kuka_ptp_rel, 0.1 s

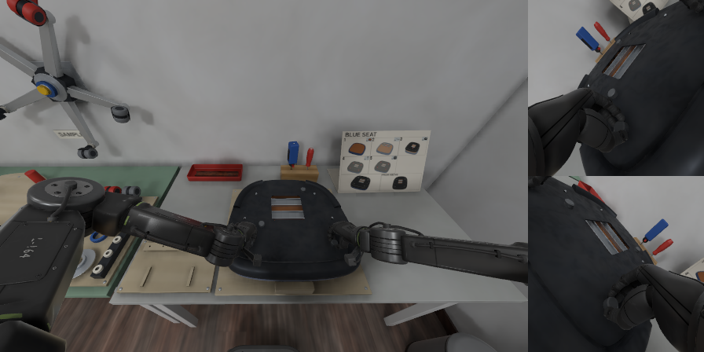R joints 88 72 -123 130 23 -42 72, 421 -234 892, 3 2 -100, 95 31 3, 14, tips 13 27 103, 20 53 105, 5 54 105, -8 35 47, -18 35 43. L joints 83 34 -117 126 24 -68 97, 420 45 892, 3 -1 -100, -95 31 -3, 13, tips 13 -28 104, 21 -53 105, 5 -55 105, -9 -36 47, -18 -35 43. Torso joints 766. Base. Head 0 42. Camera 139 -1 1443, 74 0 -67, 0 -100 0

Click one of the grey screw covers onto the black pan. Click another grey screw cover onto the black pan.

R: PTP_REL {A1 0.21, A2 0.15, A3 -0.02, A4 0.07, A5 0.28, A6 0.03, A7 -0.27}
R: GRIP(14.1)
R: SET_index({index_x 0.2, index_y 2.1, index_z 0.0})
R: SET_middle({middle_x 0.0, middle_y 2.1, middle_z 0.0})
R: SET_ring({ring_x 0.0, ring_y -0.8, ring_z 1.0})
L: GRIP(13.0)
L: SET_thumb({thumb_x 0.0, thumb_y 2.2, thumb_z 0.1})
L: SET_index({index_x 0.0, index_y -2.2, index_z 0.1})
L: SET_middle({middle_x 0.0, middle_y -2.1, middle_z 0.0})
